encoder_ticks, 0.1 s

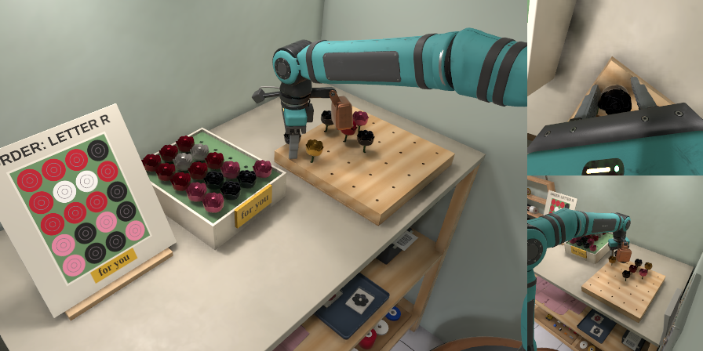R joints -4 11 98 0 71 130, 753 52 851, 0 0 -100, 81 -59 0, 54. Camera 71 706 1515, 60 -50 -63, -63 -77 1
2000,2174,3164,2049,2852,3528,54

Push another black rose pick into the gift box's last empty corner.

2000,2174,3163,2049,2852,3528,61
